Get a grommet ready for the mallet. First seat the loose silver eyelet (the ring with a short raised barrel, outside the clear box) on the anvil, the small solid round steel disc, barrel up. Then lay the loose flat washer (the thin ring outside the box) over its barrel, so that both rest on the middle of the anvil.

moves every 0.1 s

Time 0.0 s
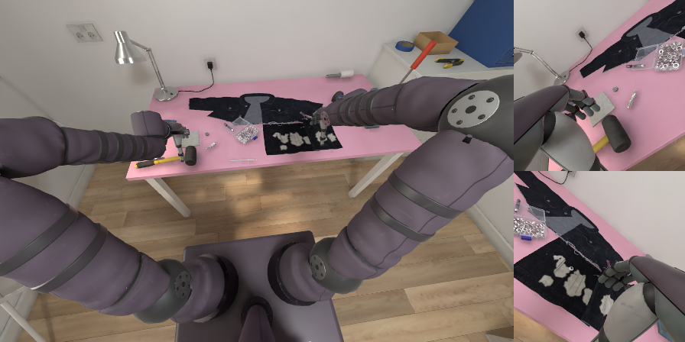C557 R567640393500600500488500599114t515476637i521609641m504609641r487610636l472611618e571534290 L421643375500600500512500401114t515524637i521391641m504391641r487390636l472389618e415534272

R500499499 L500499499
Rm500498500
Ri498500500m500476498r500488501l500497502
Ri496500500m501443479r501451491l498472508
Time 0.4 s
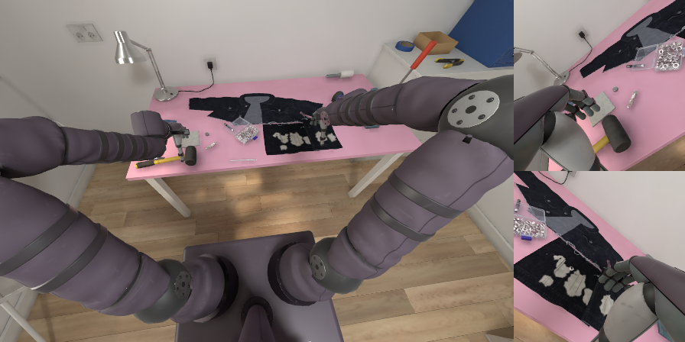C557 R567640393500600500488500599110t515476637i520609641m504592639r488601637l472608620e571534290 L421643375500600500512500401114t515524637i521391641m504391640r487390636l472389618e415534272

Ri495500500m502435453r502430464l501433494
Ri496500500m502458447r503443438l505426459
Rm502484465r502474453l506458441
Rl504490458
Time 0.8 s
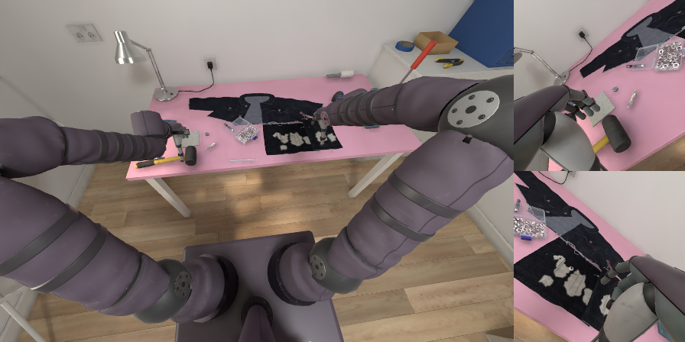C557 R567640393500600500488500599082t515475637i515609641m507536583r491532577l476530573e571534290 L421643375500600500512500401114t515524637i521391641m504391641r487390636l472389618e415534272

Rm500499495r501499492l502501484
Rt500501500i500499500r500500493l501501493
R499501501t500511502i500488500 L495499498
R498504504t500514502i500488500 L487498495
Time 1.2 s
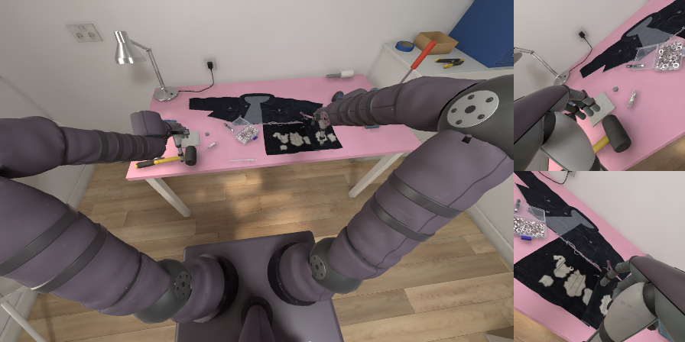C557 R567640394500600500488500599073t515481638i515602641m506535580r491532570l478532563e571534290 L420643375500600500512500401114t515524637i521391641m504391641r487390636l472389618e415534272

R496507508t500515502i500488500 L474497492
R493511513501500500500i500488500 L463496489
R492513516i500488499 L459495487
R491515517i500488493 L460495488
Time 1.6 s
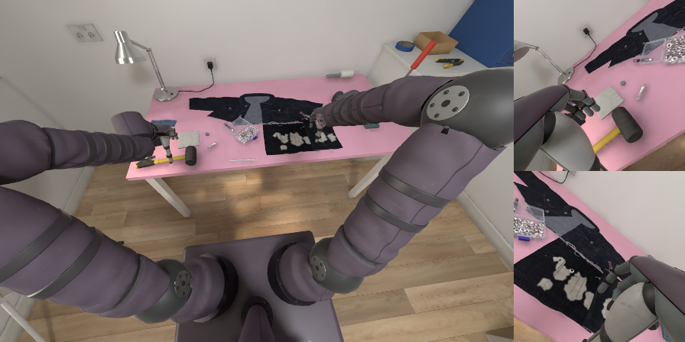C557 R565644398500600500488500599051t515494641i515586640m506535580r491532570l478532562e569535296 L408642371500600500512500401114t515524637i521391641m504391640r487390636l472389618e414534269

R492515517501499500500t500504497i500488485 L469496490
R492515517t500508495i500488484 L479497493
R492515518t500511489i500489490 L489498496
R492515518501500500500t499511485i500489497
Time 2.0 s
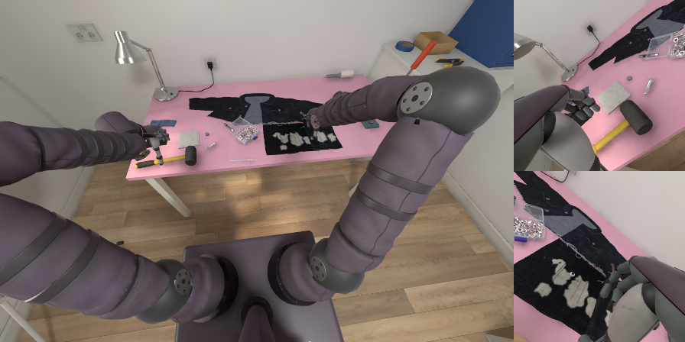C557 R562649404500600501487499599033t516504632i515569623m506535580r491532570l478532562e566538303 L401641369500600500512500401114t515524637i521391641m504391641r487390636l472389618e413533267

R491515518t499511487i501488500
R491515518502500500500t500511493i501495500 L500499499
R492515518t501512497i501495500
R492515518t501512499
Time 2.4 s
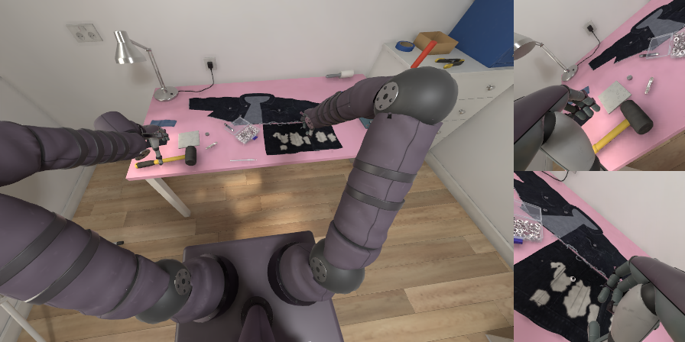C557 R559655411500600502487498599013t515519622i516560623m506535580r491532570l478532562e561542311 L401641369500600500512500401114t515524637i521391641m504391640r487390636l472389618e413533266

R492514518t500501500i500497499
R492515517t500505498i502489495m500500497r500501498l500500498
R492515517501500500500t500501500i500499500m500500501r500501500l500500501
R492515517t500503500m500500501l500500501
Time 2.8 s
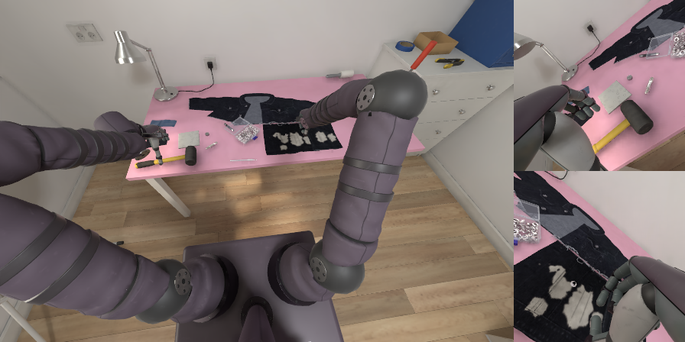C557 R556660417500600502487498599006t516524621i517555622m506535579r491533569l478532562e558547317 L401641369500600500512500401114t515524637i521391641m504391641r487390636l472389618e413533266

R492515518501499500500t501501501m500500502
R492515518
R492515518501499500500
R492515517502500500500
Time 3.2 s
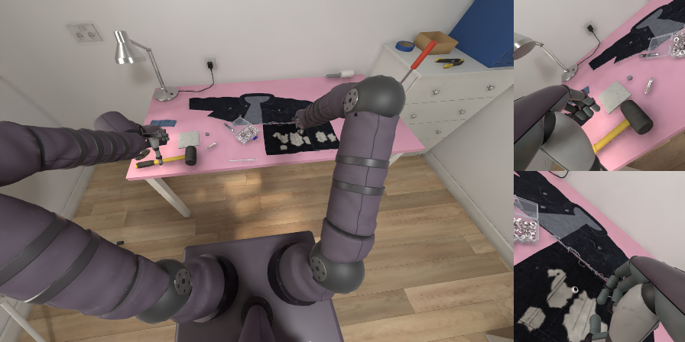C557 R554665423500600503486497599006t516525622i516558623m506535580r491533570l478532563e556552323 L401641369500600500512500401114t515524637i521391641m504391641r487390636l472389618e413533266

R492515518
R492515518
R492515518
R492515517
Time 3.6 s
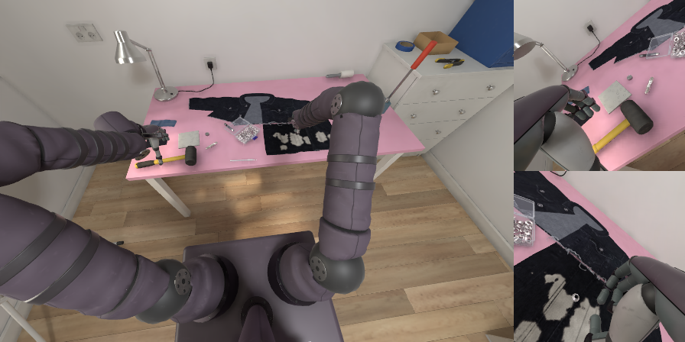C557 R551671430500600504486496599006t516526622i516558623m506535580r491533570l478532563e553558329 L401641369500600500512500401114t515524637i521391641m504391641r487390636l472389618e413533266

R492515517501499500500
R492515517
R492516517
R492516517501500500500
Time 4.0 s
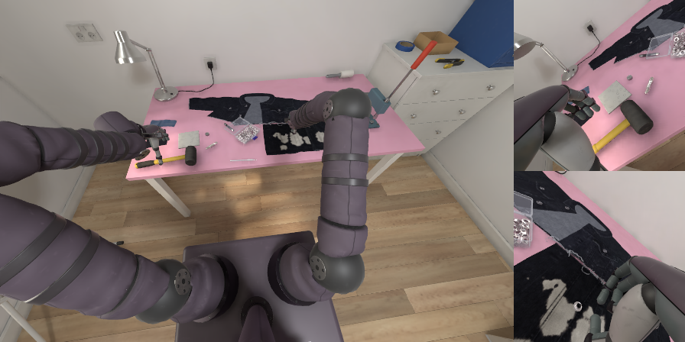C557 R548676436500600504485496599006t516526622i516558623m506535580r491533570l478532563e551565334 L401641369500600500512500401114t515524637i521391641m504391641r487390636l472389618e413533266

R493515516
R493513514
R495510510
R497506507501500500500
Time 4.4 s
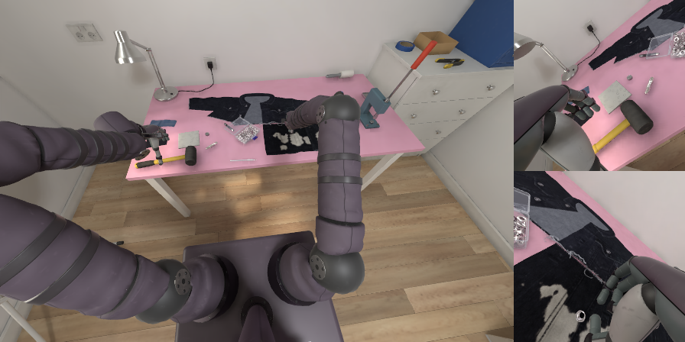C557 R546681440500600505485495599006t516526622i516558623m506535580r491533570l478532563e550571338 L401641369500600500512500401114t515524637i521391641m504391641r487390636l472389618e413533266

hold
hold
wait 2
R500500499
hold
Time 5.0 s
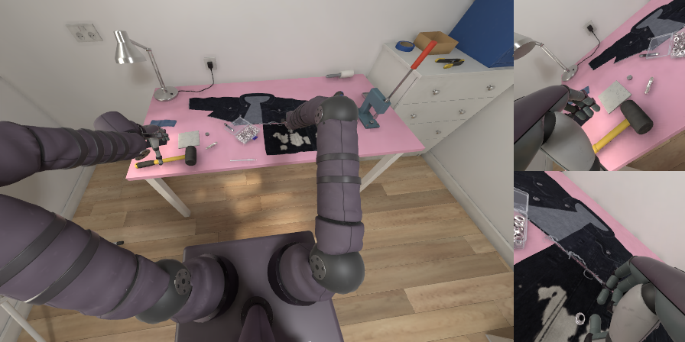C557 R546681441500600505485495599006t516526622i516558623m506535580r491533570l478532563e549572338 L401641369500600500512500401114t515524637i521391641m504391641r487390636l472389618e413533266

L501498498
hold
hold
hold
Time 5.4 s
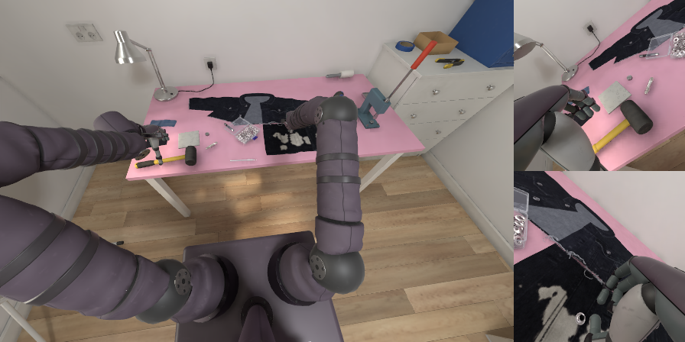C557 R546681441500600505485495599006t516526622i516558623m506535580r491533570l478532563e549572338 L401641369500600500512500401114t515524637i521391641m504391641r487390636l472389618e413533266

R500500499 L500500499
R499505498
R498511498
R497517497
R498520498
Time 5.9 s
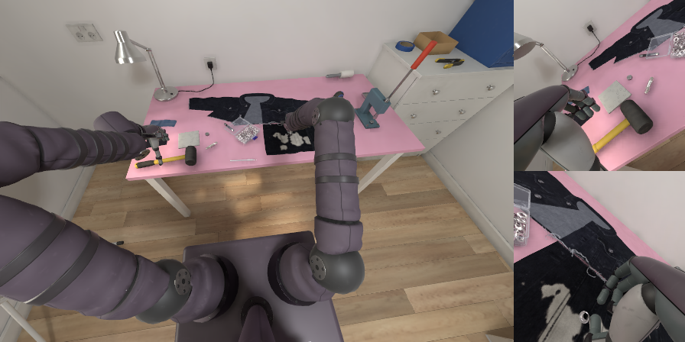C557 R545685441500600505485495599006t516526622i516558623m506535580r491533570l478532563e547574339 L401641369500600500512500401114t515524637i521391641m504391641r487390636l472389618e413533266

R498517498
R499511499
R500505499
hold
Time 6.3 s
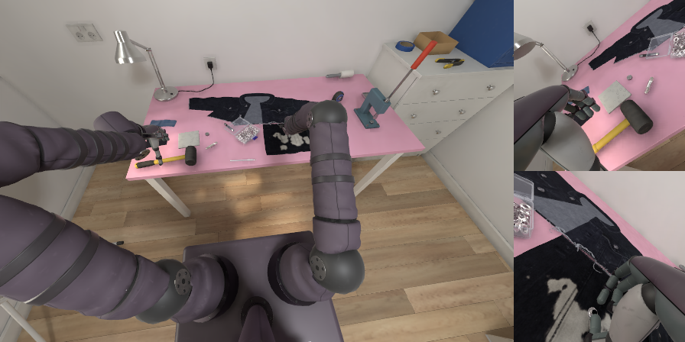C557 R545689441500600505485495599006t516526622i516558623m506535580r491533570l478532563e545577341 L401641369500600500512500401114t515524637i521391641m504391641r487390636l472389618e413533266

hold
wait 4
R501499498
hold
hold
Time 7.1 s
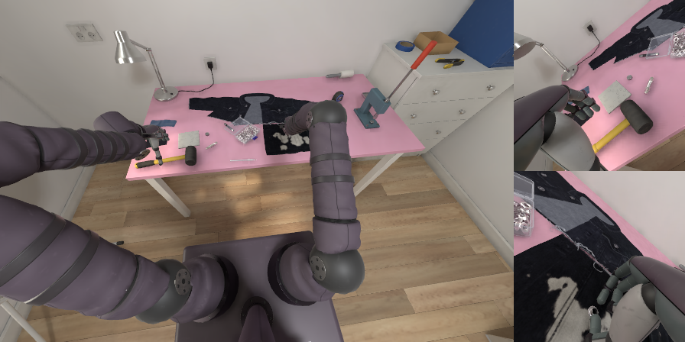C557 R545690440500600505485495599006t516526622i516558623m506535580r491533570l478532563e545577341 L401641369500600500512500401114t515524637i521391641m504391641r487390636l472389618e413533266

R500498499
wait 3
R500501499
R500504499
R500505499
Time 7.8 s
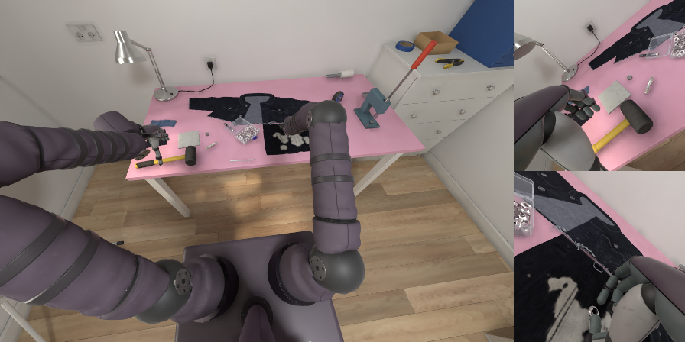C557 R545690440500600505485495599006t516526622i516558623m506535580r491533570l478532563e545577341 L401641369500600500512500401114t515524637i521391641m504391641r487390636l472389618e413533266

R500505499
R500504499
R500503499
R501503499
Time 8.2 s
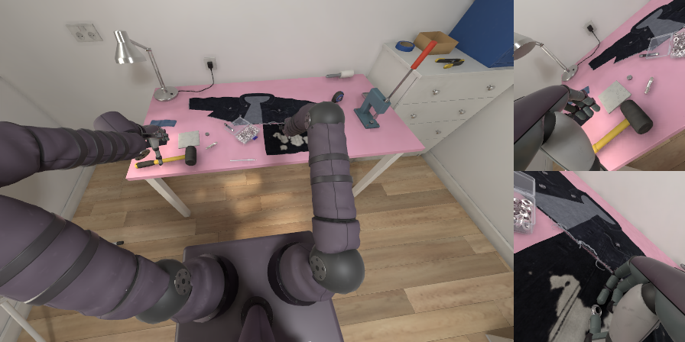C557 R545692440500600505485495599006t516526622i516558623m506535580r491533570l478532563e544578341 L401641369500600500512500401114t515524637i521391641m504391641r487390636l472389618e413533266

R501502499
R501502499
R501503499
R500499499t499500500
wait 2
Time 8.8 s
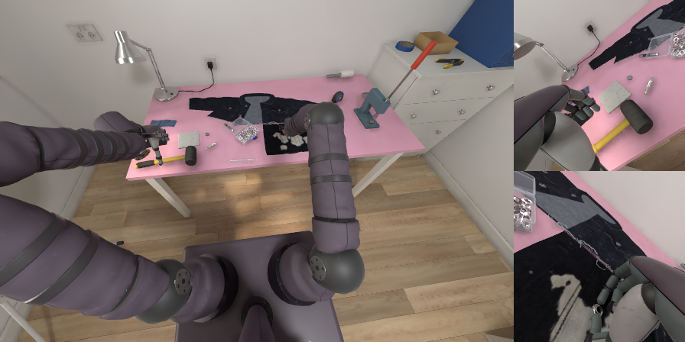C557 R545692440500600505485495599005t516526621i516558623m506535580r491533570l478532563e544579342 L401641369500600500512500401114t515524637i521391641m504391641r487390636l472389618e413533266

Rt500499501
R501499499
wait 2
R501498499
R501497499
hold
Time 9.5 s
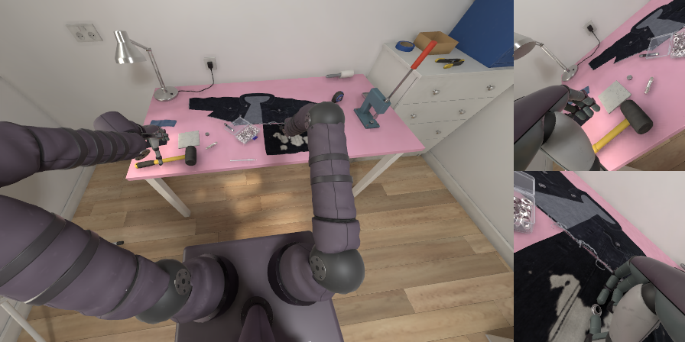C557 R545692440500600505485495599006t516525622i516558623m506535580r491533570l478532563e545578341 L401641369500600500512500401114t515524637i521391641m504391641r487390636l472389618e413533266

R500497500
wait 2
R500499499
hold
Rt500505500i500495500
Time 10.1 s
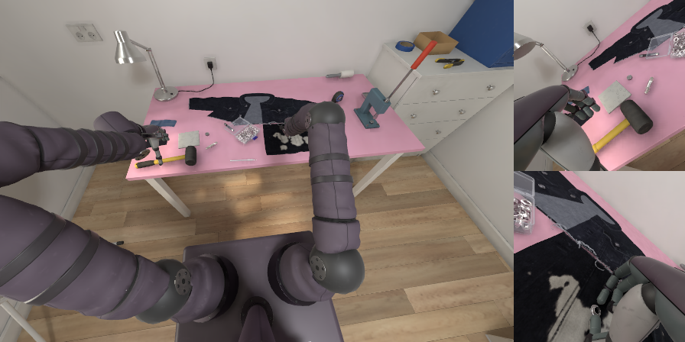C557 R545691440500600505485495599006t516525622i516558623m506535580r491533570l478532563e545578341 L401641369500600500512500401114t515524637i521391641m504391641r487390636l472389618e413533266

hold
Ri501495500
Rt501502500i501495500
Ri501494500
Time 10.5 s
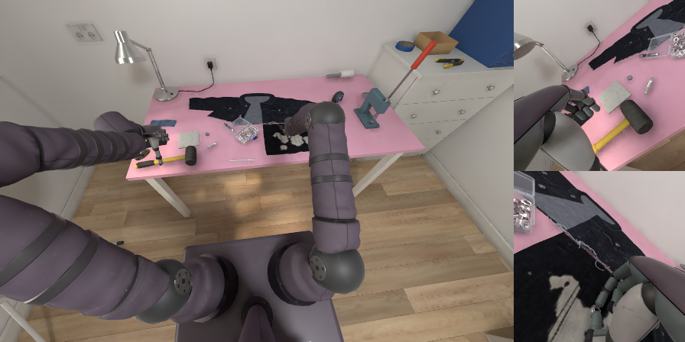C557 R545691440500600505485495599000t517530622i517552624m507535580r491533570l478532563e545578341 L401641369500600500512500401114t515524637i521391641m504391641r487390636l472389618e413533266

Rt500498499i500499499
Rt500500499i500498498m500500499r500500499l500500499
Rt500502498i500498497m500500496r500500496l500500497
Rt500504499i500496498
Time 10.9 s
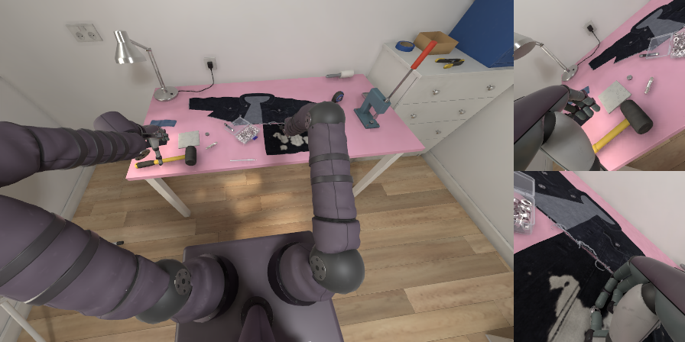C557 R545691440500600505485495599000t517530621i517551622m507535577r491533567l478532561e545578341 L401641369500600500512500401114t515524637i521391641m504391641r487390636l472389618e413533266

Rm500500496r500501496l500501497
Rm500500496r500501497l500501497
Rm500500496r500501497l500501497
Rm500500496r500501497l500501497
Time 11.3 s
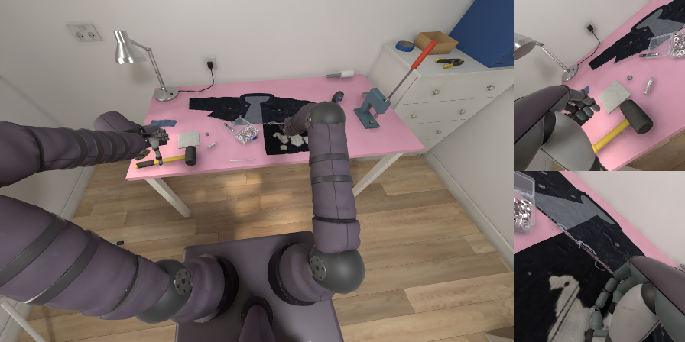C557 R545691440500600505485495599000t517530622i517551623m507535572r491534563l478533557e545578341 L401641369500600500512500401114t515524637i521391641m504391641r487390636l472389618e413533266

hold
Rm500501497r500501497l500501497
R500498499
R500495499
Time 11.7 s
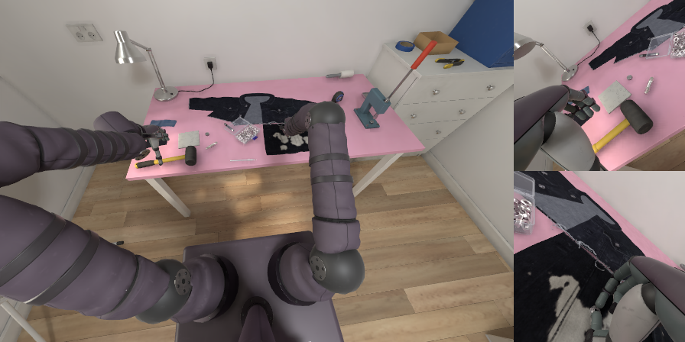C557 R545691440500600505485495599000t517530622i517551623m507536568r491535560l478534554e545578341 L401641369500600500512500401114t515524637i521391641m504391641r487390636l472389618e413533266

R500490499
R500485499
R495481497
R489479493501499500500
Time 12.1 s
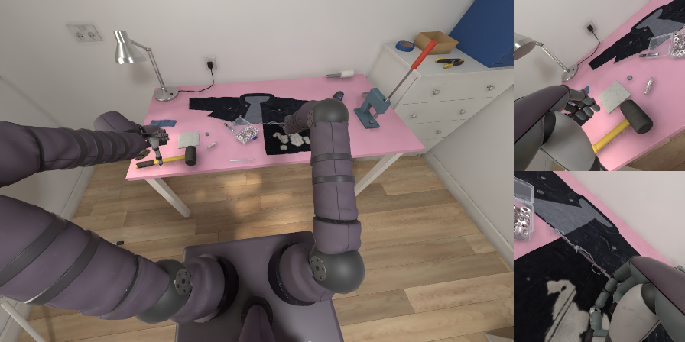C557 R544687440500600506485494599000t517530622i517551623m507536568r491535559l478534553e545575340 L401641369500600500512500401114t515524637i521391641m504391641r487390636l472389618e413533266

R474480486501498501500
R460482478502498501500
R449486472502498502500
R444491469502498502500
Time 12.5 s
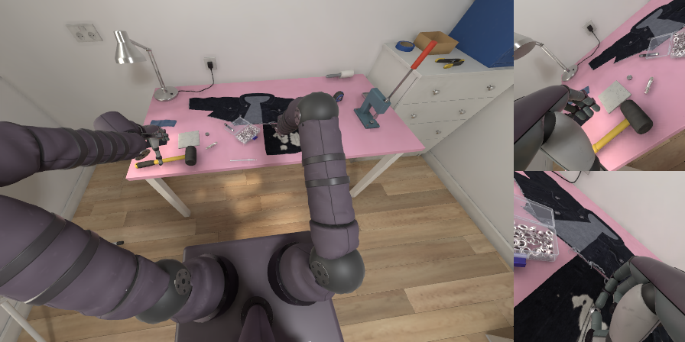C557 R531681433498600508483492598000t517530622i517551623m507536568r491535559l478534553e535568335 L401641369500600500512500401114t515524637i521391641m504391641r487390636l472389618e413533266

R443495469502497502500
R442498468502497501500
R442499468502497501500
R442499468503497501500
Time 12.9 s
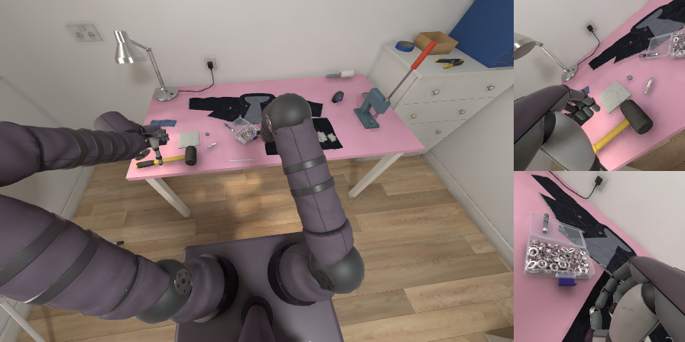C557 R511680423496599510480489597000t517530622i517551623m507536568r491535559l478534553e517564328 L401641369500600500512500401114t515524637i521391641m504391641r487390636l472389618e413533266

R442499469503497502500
R442499471
R440499476502497502500e452507472
R438500481502497502500e454512473
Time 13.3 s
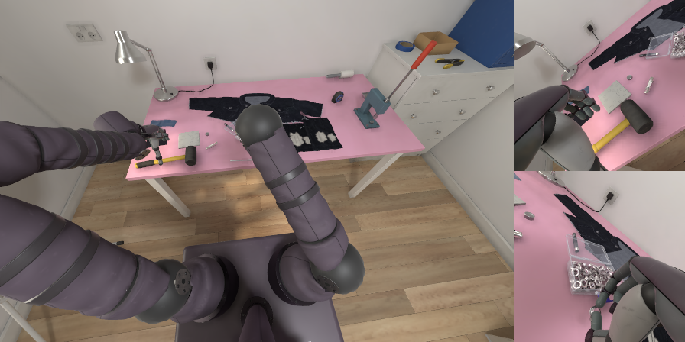C557 R491680414493599513477486596000t517530622i517551623m507536568r491535559l478534553e501564319 L401641369500600500512500401114t515524637i521391641m504391641r487390636l472389618e413533266

R437499490503497502500e459516477
R436499499503497502500
R438498509
R439499517502497501500
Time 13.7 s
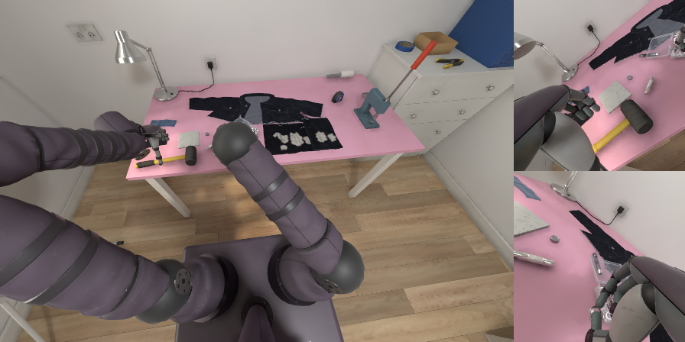C557 R470680415491598516475483595000t517530622i517551623m507536568r491535559l478534553e488570313 L402641369500600500512500401114t515524637i521391641m504391641r487390636l472389618e414533266

R441498525503497502500
R443498529503497502500
R445498532503497502500
R445498532503497502500
